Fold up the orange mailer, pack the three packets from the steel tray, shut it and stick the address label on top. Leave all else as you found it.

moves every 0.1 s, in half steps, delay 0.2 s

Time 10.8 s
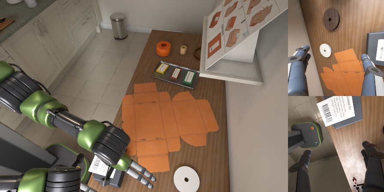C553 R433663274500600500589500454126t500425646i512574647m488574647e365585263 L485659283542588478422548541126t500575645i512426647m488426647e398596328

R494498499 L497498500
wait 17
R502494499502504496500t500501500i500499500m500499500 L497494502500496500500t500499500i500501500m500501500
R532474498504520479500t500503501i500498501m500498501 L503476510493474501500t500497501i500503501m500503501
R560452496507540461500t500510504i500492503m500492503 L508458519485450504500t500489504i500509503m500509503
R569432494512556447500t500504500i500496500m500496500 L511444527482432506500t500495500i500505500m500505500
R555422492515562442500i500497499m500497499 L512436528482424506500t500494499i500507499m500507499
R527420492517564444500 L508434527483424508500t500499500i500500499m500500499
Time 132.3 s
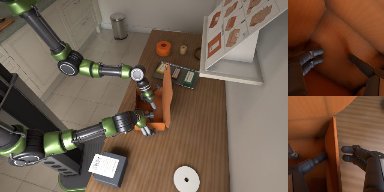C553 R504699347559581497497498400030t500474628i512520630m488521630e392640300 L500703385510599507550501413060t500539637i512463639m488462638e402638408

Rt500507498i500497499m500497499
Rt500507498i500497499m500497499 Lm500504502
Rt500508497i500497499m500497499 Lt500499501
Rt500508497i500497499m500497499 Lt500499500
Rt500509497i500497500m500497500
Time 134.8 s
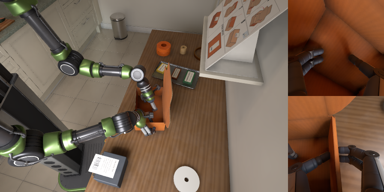C553 R504699347560580496497498400013t500481628i512511628m488512628e391640300 L500703385509599507550501413060t500539637i512463639m488462638e402638408

R500518500
R500518500t500514492i500490496m500491497 Lm500504501
R499520498
hold
hold
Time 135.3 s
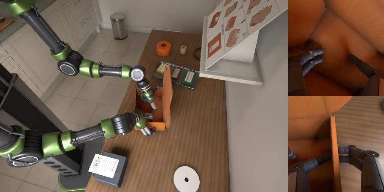C553 R505701347562578497497498400009t500485626i512511628m488511628e391640300 L500703385510599507550501413059t500538637i512463639m488462638e402638408

R498516501
Rt500511494i500490495m500491496
Lt500499500m500505501
hold
hold
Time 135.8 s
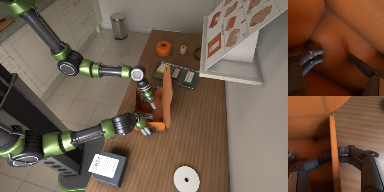C553 R505701347562578496496498400007t500486626i512510628m488511628e391640300 L500703385510599507550501413059t500538637i512463639m488462638e402638408

R498522501t500508496i500492497m500492497
R498530501t500506497i500493498m500494498
R498536501i500494499m500496499
R498540501t500504498i500495499 Lm500505502
Rt500502499i500496499m500497500
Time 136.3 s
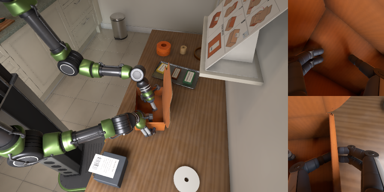C553 R505701347562578496496499400006t500487626i512510628m488510627e391640300 L500703385510599507550501413060t500539637i512463639m488462638e402638408

R498536501t500501500
Ri500496499m500498500
hold
Rt500501500
Ri500497499
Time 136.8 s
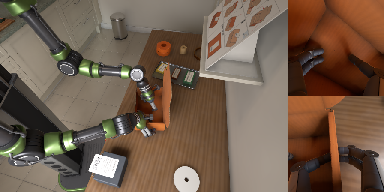C553 R504703347560580496496499400005t500488625i512511629m488511629e392640301 L500703385510599507550501413060t500539637i512463639m488462638e402638408

hold
hold
Lt500497501
hold
hold
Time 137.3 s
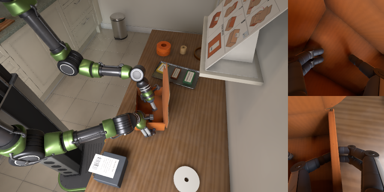C553 R504703347559580496496499400006t500488626i512511629m488511629e393640301 L500703385510599507550501413060t500539637i512463639m488462638e402638408

R500520500t500504498i500494498m500495498
R500512500t500505497i500494497 Lt500498500
R500504500t500501499i500498499m500498499
R501496502t500499500i500501500m500501500
R501488502t500498500i500502500m500502500
R498474501500498497500t500499500i500501500m500501500
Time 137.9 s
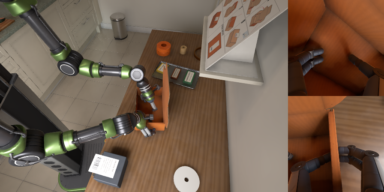C553 R504703347559580496496498400005t500488626i512511629m488511629e392640300 L500703385510599507550501413060t500539637i512463639m488462638e402638408

R491442502502500509500t500499500i500501500m500501500 Lt500498500
R483410501501500524500t500496500i500504500m500504500
R476392499503502536500t500488502i500512501m500511501
R477390490507504541500t500495502i500507501m500506501
R488414469518514542500t500489503i500512501m500512501
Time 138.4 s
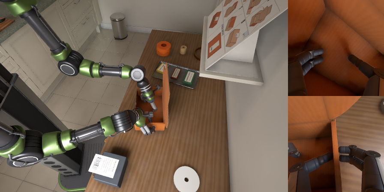C553 R503695347556582497497499400011t500486626i512514629m488514629e391640300 L500703385510599507550501413059t500539637i512463639m488462638e402638408

R499444447533522542500t500495502i500505501m500505501
R510466429543530542500t500488503i500511502m500511502
R514478420551534542500t500496500i500503500m500504500
R515482416552536540500t500490506i500510506m500510506 Lm500505501
R517484415552536540500t500498500i500502499m500503499
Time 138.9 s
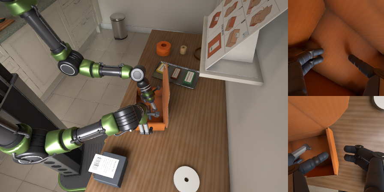C553 R500679340531595508485513402037t500472630i512527631m488526631e397640301 L500703385509599507550501413060t500539637i512463639m488462638e402638408

R530486418549536540500t500490509i500510509m500510509
R547486424547534537500t500493508i500505507m500505507
R577492446534524527500t500493508i500505507m500505507
R597498474i500502503m500502503
R581500515i500502502m500502502 Lm500506502
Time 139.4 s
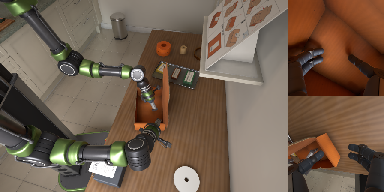C553 R505675324509592538454538420061t500460638i512539639m488539639e406639299 L500703385510599507550501413059t500538637i512463639m488462638e402638408

R542500543503500500500
R486502550509494493500 Lt500499501
R442506543518486484500
R425512544525472470500 Lm500507502
R434512555525462457500 Lt500499501
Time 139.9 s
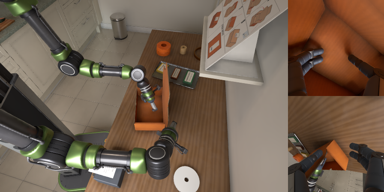C553 R517675326506588547449543426066t500458642i512541643m488541642e419636297 L501703385509599507550501413059t500538637i512463639m488461638e402638408

R459510573516460446500
R483506588503464439500
R512500595489478435500 Lm500507501
R534496591479492438500t500496500 Lt500500501m500508501
R561494574472502455500
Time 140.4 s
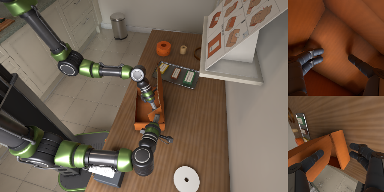C553 R506677338518578560482562424063t500461641i512541643m488541643e407639299 L501703385509599507550501413059t500538637i512463639m488461638e402638408

R576492554471506477500t500495500
R563494532479506493500
R538496516
hold
Lm500507501
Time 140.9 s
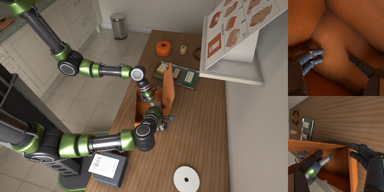C553 R517676351539579547500551414066t500458641i512541643m488541643e410639302 L500703385510599507550501413060t500539637i512463639m488462638e402638408

hold
R496500498501500502500
R466504489512496503500 Lt500499500
R432508475522494508500
R421510448528494526500
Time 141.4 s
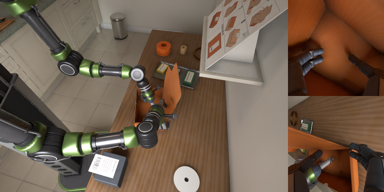C553 R519675352539580546499550413067t500457641i512541643m488541643e411638302 L500703385510599507550501413059t500539637i512463639m488462638e402638408

R428506422528496545500t500501501
R438502406522504554500 Lm500506501
R443500405515514554500
R458500431507514541500t500501500
R476500463t500501499
